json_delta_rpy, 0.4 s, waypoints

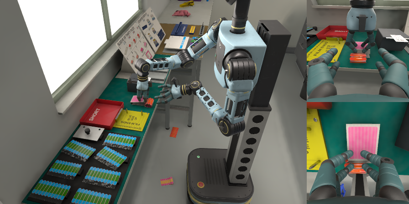R 517 -57 839, 3 1 -100, -12 -99 -1, 15, tips 19 -18 129, 19 13 129, -19 17 130, -19 -17 130. L 418 -38 882, 95 -11 -31, -11 -99 0, 92, tips 19 54 131, 19 -54 131, -19 -53 131, -19 54 131. Base. Camera 335 1083 1675, 9 -79 -60, -100 -8 -3

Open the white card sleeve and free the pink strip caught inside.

{"right": {"position": {"x": -0.9, "y": -1.1, "z": -0.7}, "rotation": {"roll": -0.6, "pitch": 1.8, "yaw": 0.0}, "grip": 0.18, "thumb": {"thumb_x": -1.0, "thumb_y": -0.6, "thumb_z": 1.5}, "index": {"index_x": 0.0, "index_y": 4.3, "index_z": 1.6}, "middle": {"middle_x": 0.0, "middle_y": 0.0, "middle_z": 0.1}, "ring": {"ring_x": 0.0, "ring_y": -1.0, "ring_z": 0.0}}, "left": {"position": {"x": 0.2, "y": -0.4, "z": -0.2}, "grip": 0.83, "thumb": {"thumb_x": 0.0, "thumb_y": 0.1, "thumb_z": 0.0}, "index": {"index_x": 0.0, "index_y": -0.1, "index_z": -0.1}, "middle": {"middle_x": 0.0, "middle_y": -0.4, "middle_z": -0.1}, "ring": {"ring_x": 0.0, "ring_y": 0.4, "ring_z": -0.1}}, "base": {"forward": 0.1, "left": -0.1, "turn_left": 0.0}}
